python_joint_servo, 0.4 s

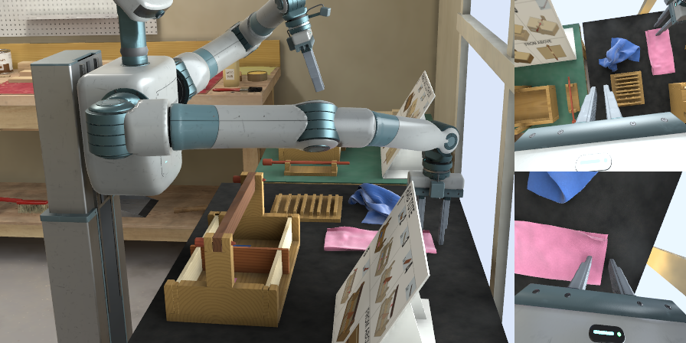R joints 90 -11 -120 30 -62 78 -55, 757 44 833, -5 0 -100, 100 4 -5, 41. L joints 113 75 -78 127 102 -103 -125, 462 402 1143, 31 -1 -95, 2 -100 1, 18. Torso joints 669. Base. Camera 597 -1638 1559, -15 94 -31, 99 15 -3
right.servo_j([1.563, -0.187, -2.091, 0.515, -1.087, 1.355, -0.968])
right.gripper.move(0.041)
left.servo_j([1.976, 1.311, -1.355, 2.224, 1.780, -1.793, -2.178])
left.gripper.move(0.018)
torso.move(0.669)
base.move(0.000, 0.000, 0.000)

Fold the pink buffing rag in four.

right.servo_j([1.570, -0.171, -2.095, 0.565, -1.091, 1.338, -0.941])
right.gripper.move(0.025)
left.servo_j([1.977, 1.311, -1.355, 2.224, 1.781, -1.794, -2.178])
base.move(0.000, 0.000, 0.001)
